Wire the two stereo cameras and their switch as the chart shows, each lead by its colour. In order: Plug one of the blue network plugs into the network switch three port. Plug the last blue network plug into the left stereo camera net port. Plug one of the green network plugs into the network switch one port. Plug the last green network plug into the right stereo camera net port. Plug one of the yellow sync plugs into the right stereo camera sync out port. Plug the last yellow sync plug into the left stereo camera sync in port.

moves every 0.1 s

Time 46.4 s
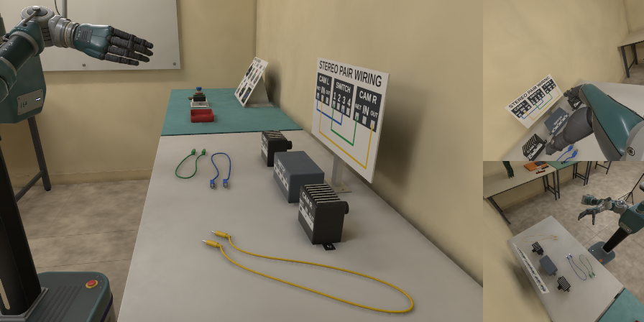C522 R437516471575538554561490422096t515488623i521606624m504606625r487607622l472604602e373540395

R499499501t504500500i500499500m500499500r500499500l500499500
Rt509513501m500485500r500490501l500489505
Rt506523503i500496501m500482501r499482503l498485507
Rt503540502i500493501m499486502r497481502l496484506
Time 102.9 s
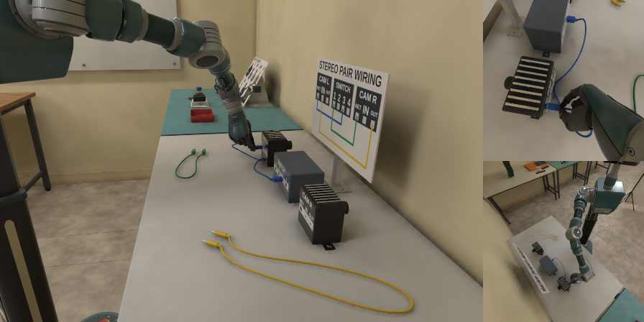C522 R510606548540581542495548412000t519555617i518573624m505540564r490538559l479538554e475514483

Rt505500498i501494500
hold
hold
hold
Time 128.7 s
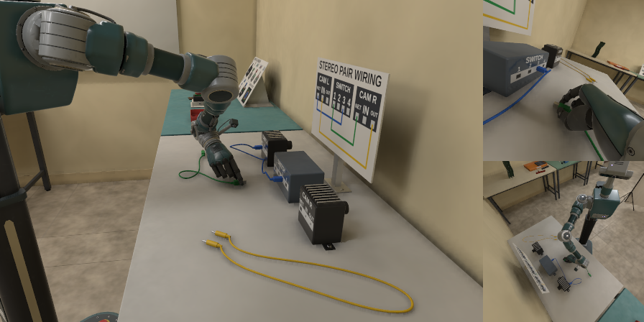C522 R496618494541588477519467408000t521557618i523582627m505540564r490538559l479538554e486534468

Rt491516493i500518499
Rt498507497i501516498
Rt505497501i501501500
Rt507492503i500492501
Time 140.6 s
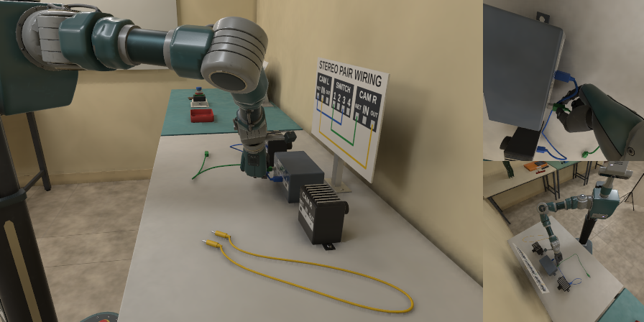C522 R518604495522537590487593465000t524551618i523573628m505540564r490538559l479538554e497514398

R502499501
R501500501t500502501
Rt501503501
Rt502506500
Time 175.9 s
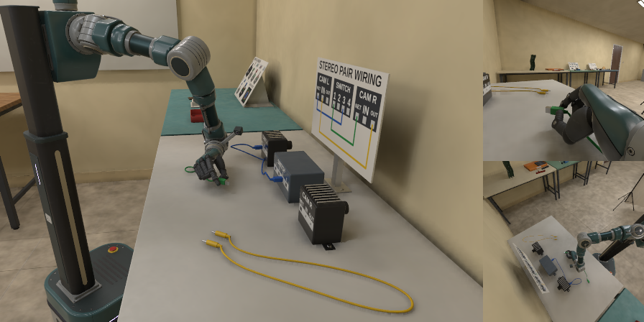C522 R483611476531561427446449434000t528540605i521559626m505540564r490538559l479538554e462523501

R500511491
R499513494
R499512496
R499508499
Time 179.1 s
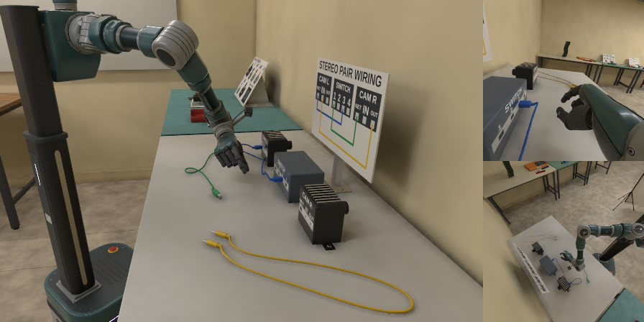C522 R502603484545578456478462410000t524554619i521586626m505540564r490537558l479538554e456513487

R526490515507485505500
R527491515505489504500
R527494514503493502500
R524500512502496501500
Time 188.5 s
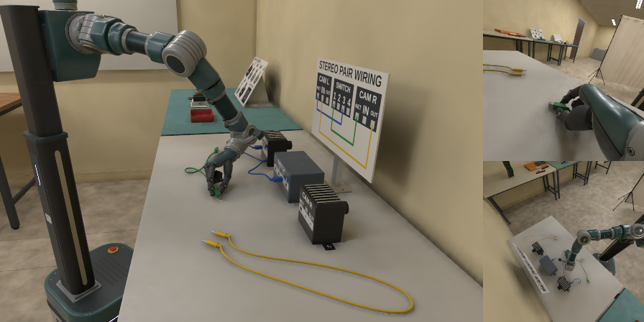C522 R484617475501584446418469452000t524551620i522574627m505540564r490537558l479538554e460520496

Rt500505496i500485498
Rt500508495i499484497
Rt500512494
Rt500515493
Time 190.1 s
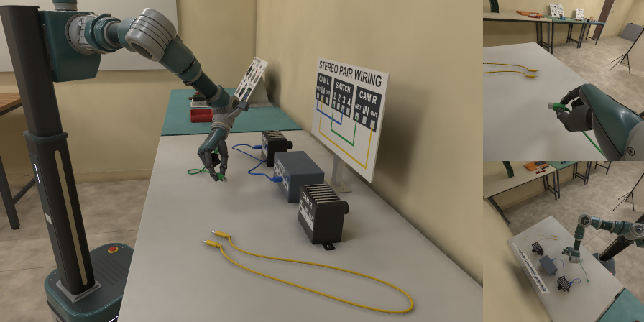C522 R485602475531589465426499433000t524551619i522572627m505540564r490537559l479538554e444507474

R502489500512489490500e470488476
R502491501511489490500e473490480
R503492503512489490500e473492482
R504493504513489491500e473493484
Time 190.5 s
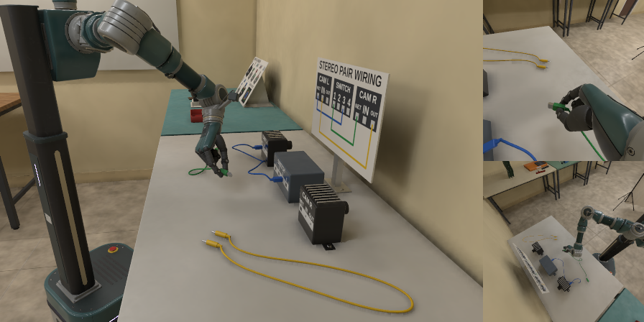C522 R487599476545588484437519424000t524551619i522572627m505540564r490537559l479538554e432503465

R504494504513489491500e472494485
R504494504513489492500e472496486
R505495505513489492500
R505497505513489493500
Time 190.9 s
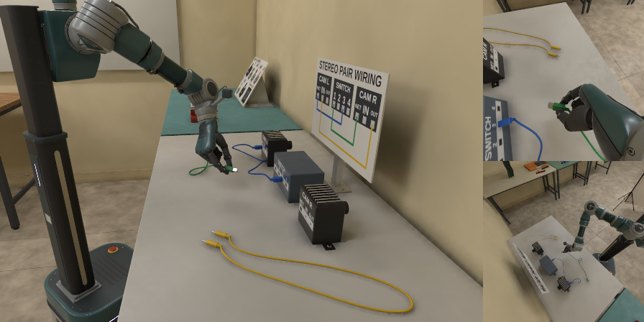C522 R490596479557581512455543421000t524551619i522572627m505540564r490537559l479538554e420500459

R505497505514489493500
R505497505514489494500
R505497506514489495500
R506498506514489495500e484504495
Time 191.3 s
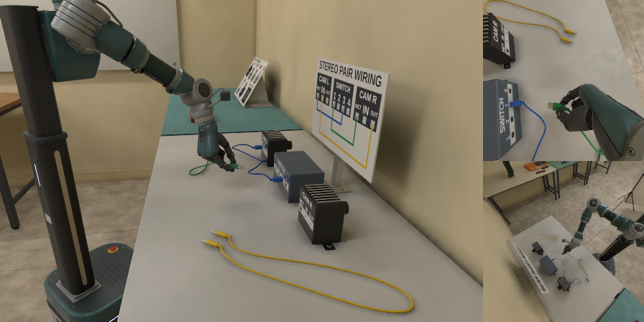C522 R492595482559573534470559425000t524551619i522572627m505540564r490537559l479538554e411500456

R507498506515490495500
R507498507515489496500
R507498507515489497500
R508499507515489498500
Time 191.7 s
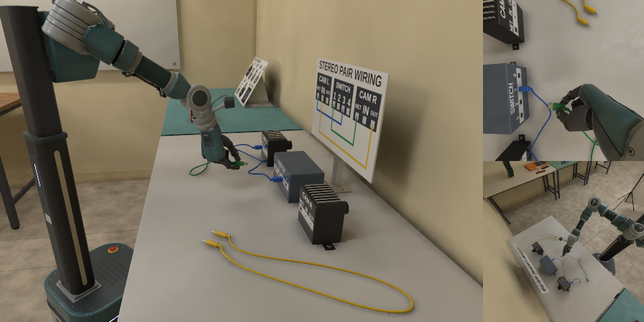C522 R496594486555558560485578439000t524551619i522572627m505540564r490537559l479538554e406501454

R509499507515489498500
R510499509515489498500
R511499511514489499500
R514499514512491500500
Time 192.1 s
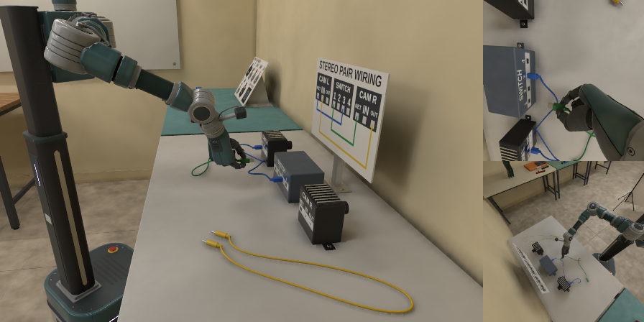C522 R500593490546542579495589456000t524551619i522572627m505540564r490537559l479538554e405513453

R518498516509493500500
R519500514505496500500
R517501510
R510501506
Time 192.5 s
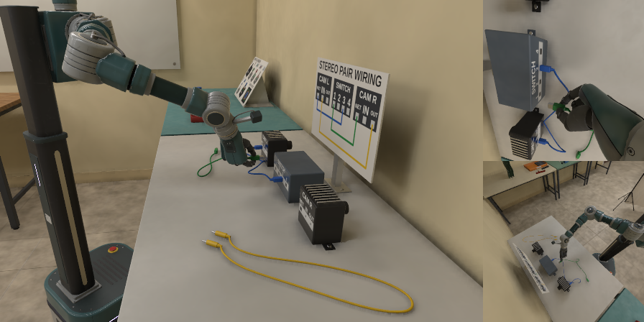C522 R508593495541536584497592462000t524551619i522572627m505540564r490537559l479538554e411519456

R504500503
hold
hold
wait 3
R500500502
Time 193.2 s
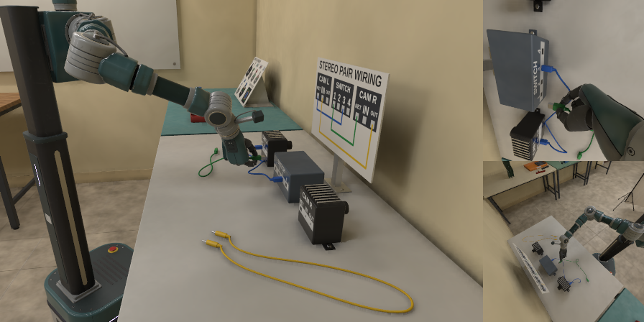C522 R508594495542536583497592461000t524551619i522572627m505540564r490537559l479538554e413519456

hold
hold
hold
R506506503502500499500
R513513504504500499500e511521508
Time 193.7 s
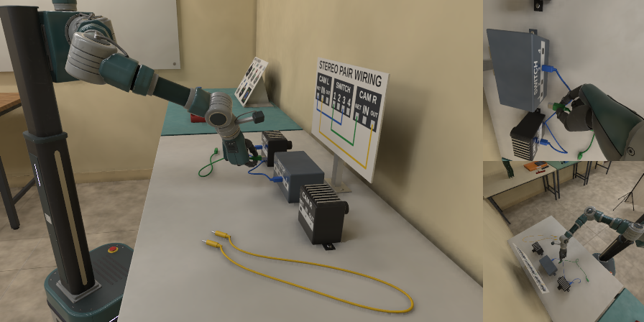C522 R509595495542535584497593462000t524551619i522572627m505540564r490537559l479538554e414520457

R514516504504501499500
R510516503
R505514503
R502512502500500500500
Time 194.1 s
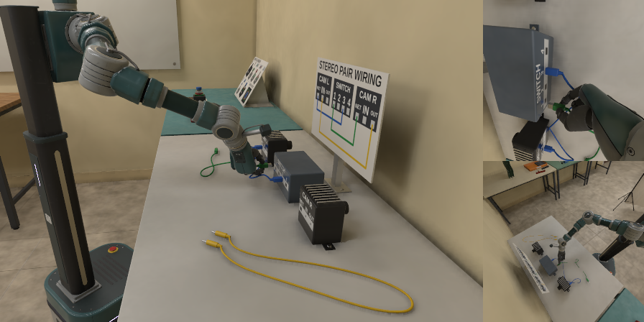C522 R514601496543532585498594466000t524551619i522572627m505540564r490537559l479538554e418527460

R500508501
R500504501
hold
hold
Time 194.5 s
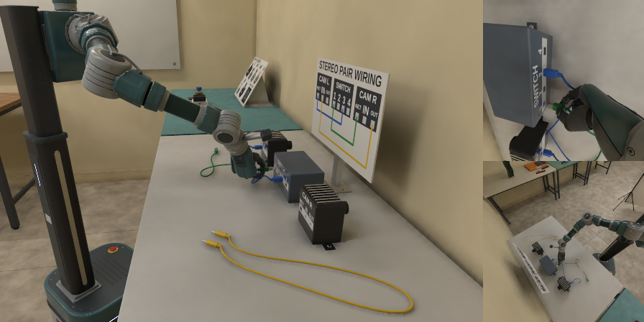C522 R515604497543532585498594466000t524551619i522572627m505540564r490537559l479538554e419528460

hold
R503499501
R506499502
R505499501499501498500
R502499500499503497500
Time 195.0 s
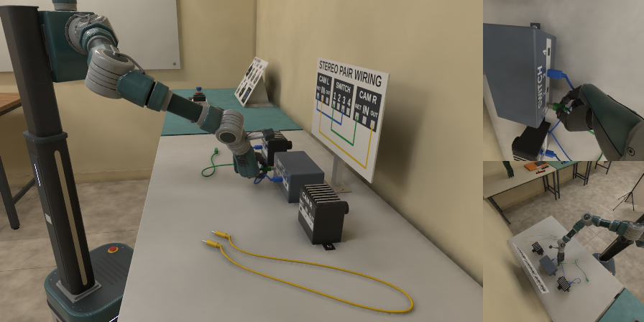C522 R517604497543532584499594466000t524551619i522572627m505540564r490537559l479538554e420529461

R501499500499502497500
R502499501
R503500501
R502499501
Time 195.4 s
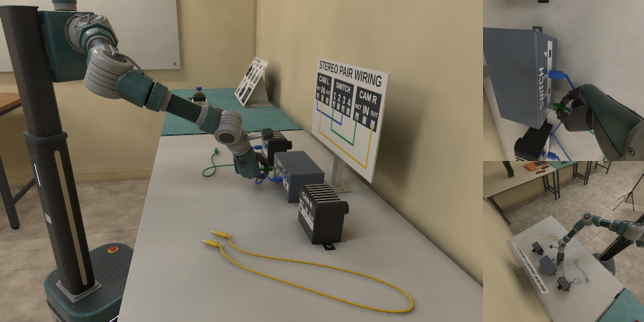C522 R517604496546531583500594465000t523551619i522572627m505540564r490537559l479538554e420529461

R502499502
hold
hold
hold
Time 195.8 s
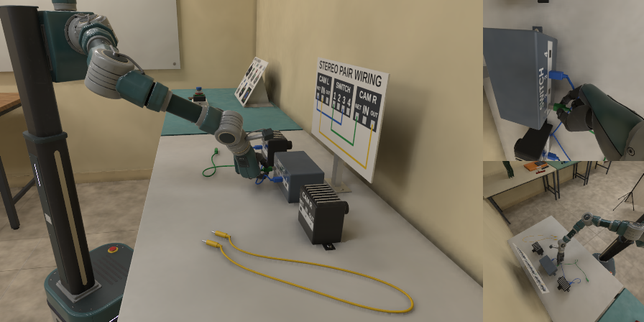C522 R518604496546531583500594465000t523551619i521572627m505540564r490537559l479538554e420529461

R499498501
R497498501500500500500
R498499501500500504500
R499499502500499507500
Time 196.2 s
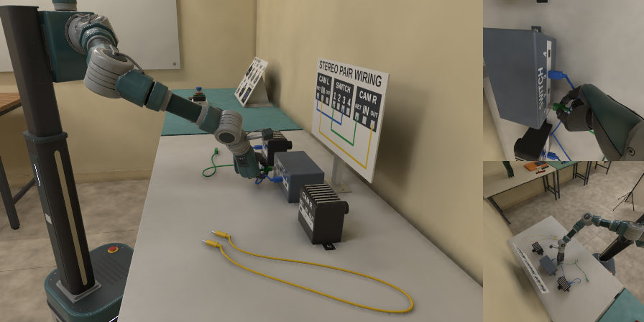C522 R517604496546531583499594465000t523551619i522572627m505540564r490537559l479538554e421528461

R502499502500499505500
R503499502
R502499502
R502499501500500500500
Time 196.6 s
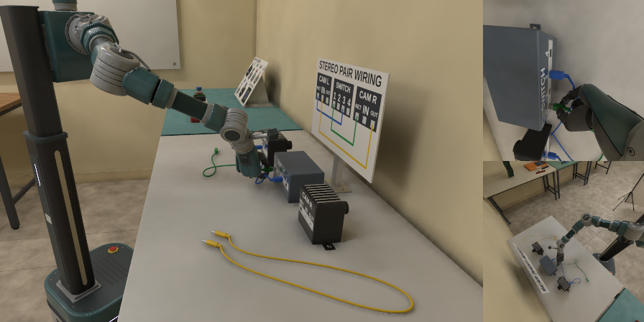C522 R518604497543534584494594465000t523551619i522572627m505540564r490537559l479538554e424527462

hold
hold
R501499502500500500500
hold
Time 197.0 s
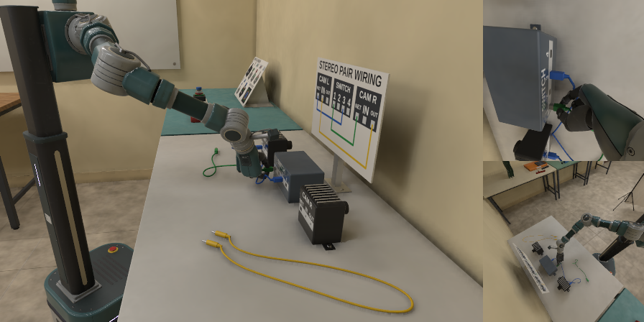C522 R518604497543534584493594465000t523551619i522572627m505540564r490537559l479538554e424527462

hold
hold
R501498501502500500500
R502498502504500500500
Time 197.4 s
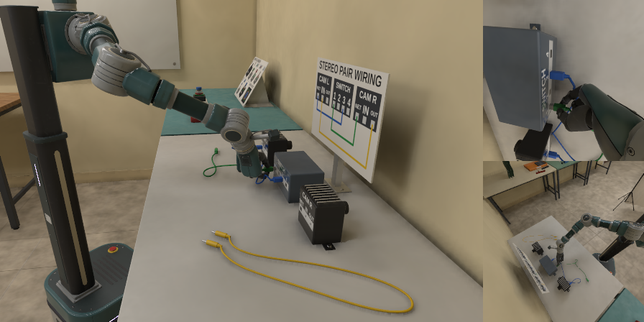C522 R519604497543533584493594467000t523552619i522573627m505540564r490537559l479538554e424528463

R503498503502500500500
R504498503498500499500
R505498504494500498500
R505498504494500498500
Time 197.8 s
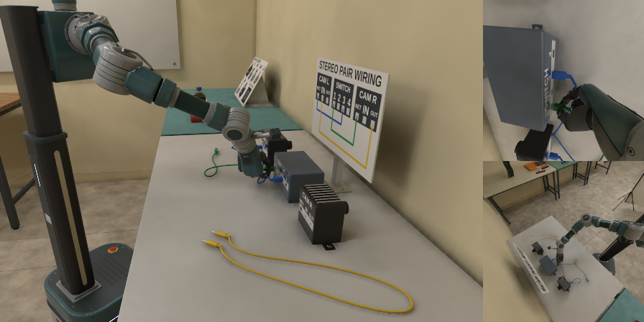C522 R519604497543535584493593465000t523552619i521573627m505540564r490537559l479538554e425527463

R504498504498500499500
R504498503502500500500
R504499502506500500500
R504499502507500500500
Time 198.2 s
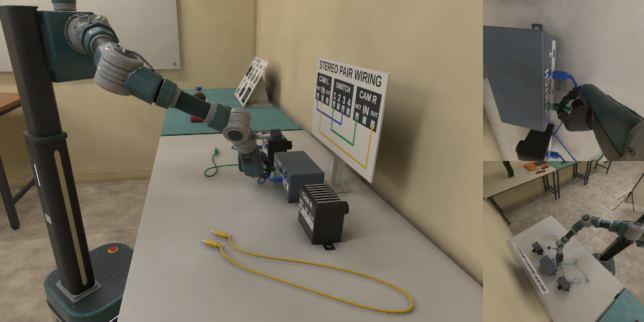C522 R520604497543534584492594466000t522552619i521573627m505540564r490537559l479538554e426527463

hold
R503498504498499499500
R503498504494499498500
R503498504493500498500
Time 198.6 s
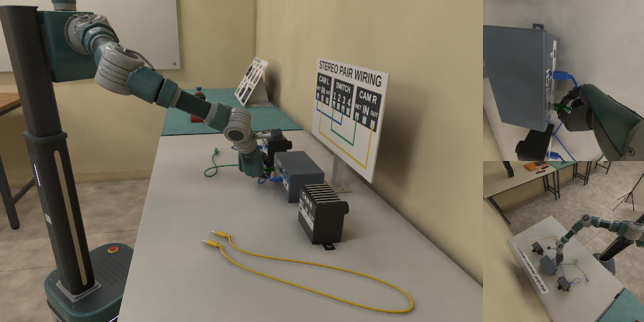C522 R520604497542534584493594466000t522552619i521573627m505540564r490537559l479538554e426527464

R503498504497500498500t504502499
R504499503502500499500t506503499
R504499503504500500500t508504498
Rt506509496
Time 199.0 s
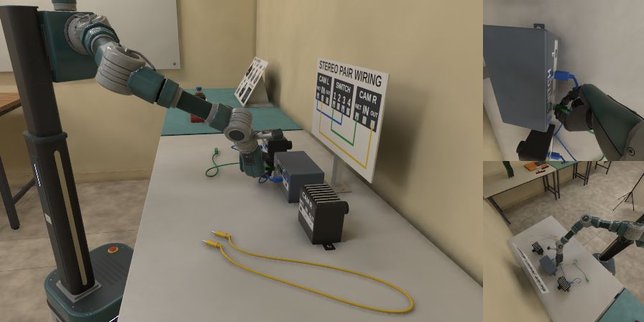C522 R521604497543534584493594466000t528549621i521570627m505540564r490537559l479538554e427527464

Rt502513494
R500497502t499515492
hold
hold
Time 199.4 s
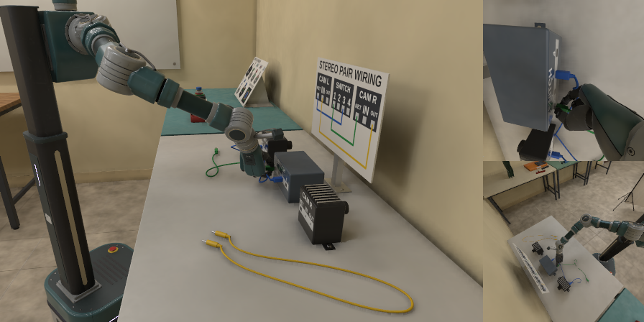C522 R521604498543534584493594466000t528551620i521571627m505540564r490537559l479538554e427527464

hold
Rt494490504i500516500
Rt491485506i500518500
Rt489480507i499518500
Rt497495502i500510499
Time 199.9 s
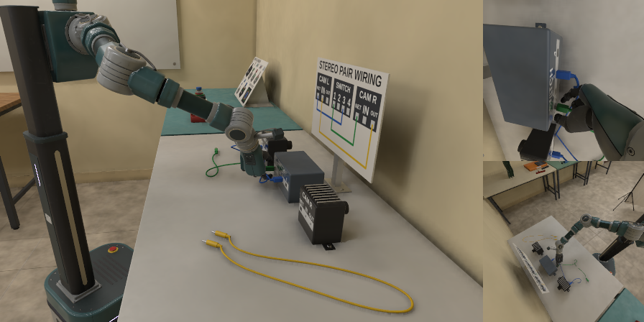C522 R521604498543533584493594466012t519537625i521588627m505540564r490537559l479538554e427527464

Rt501506498i500501499
Rt503511496i500500499
Rt502508497i500498499
Ri500498499
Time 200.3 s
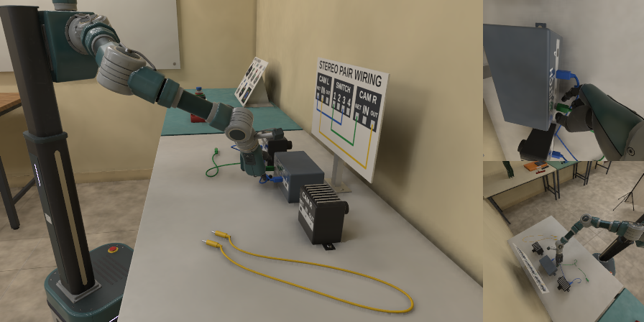C522 R521604498543533584493594466005t520544623i521590626m505540564r490537559l479538554e427527464

hold
hold
hold
R498499501496500500500
R497499501493500500500
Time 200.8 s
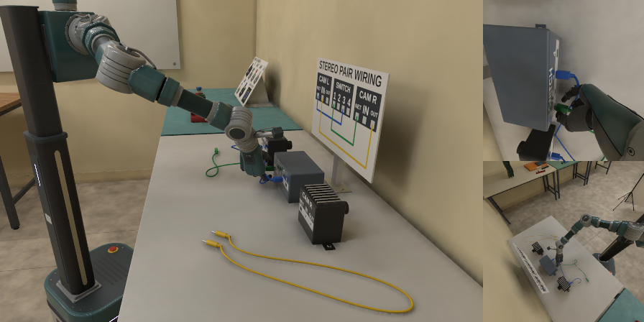C522 R521604498543536583493593463003t521546622i521588625m505540564r490537559l479538554e427526464

R495498502489499500500
R494498502485499500500
R495498503483499500500
R495499504483499500500e510479504
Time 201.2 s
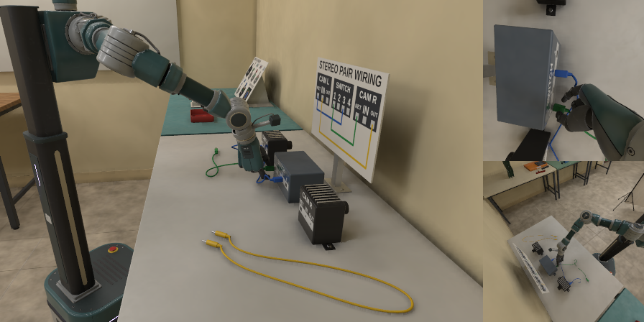C522 R519604498542553574494583444003t521546622i521588625m505540564r490537559l479538554e429516463

R495499504483499500500
R495498503483500500500
R495499503483500501500
R495500504483499501500
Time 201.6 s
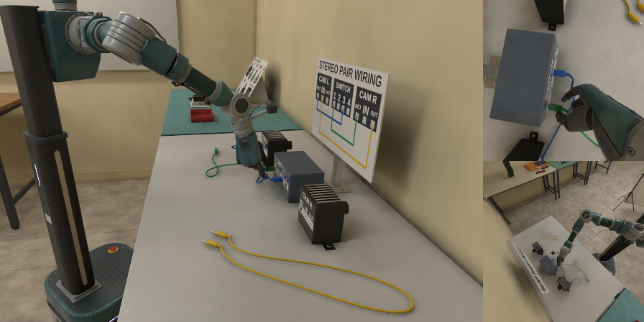C522 R517604498540570559494566425003t521546622i521588625m505540564r490537559l479538554e433509465

R496500504484499500500
R496500504485500500500
R496500503488500500500t499501499
R497500502491500500500
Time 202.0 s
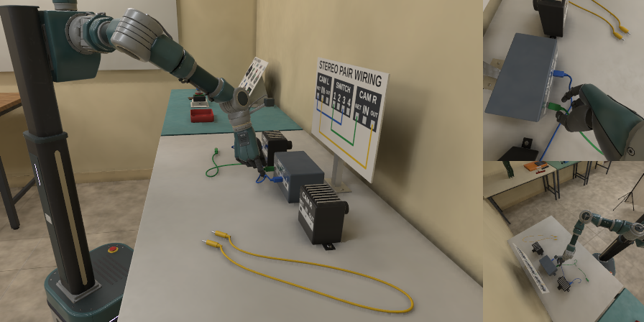C522 R516605498540580544495550414003t521546622i521588625m505540564r490537559l479538554e437507468

hold
R498500501
Rt500503499
R498500501t501504498
Rt501505498
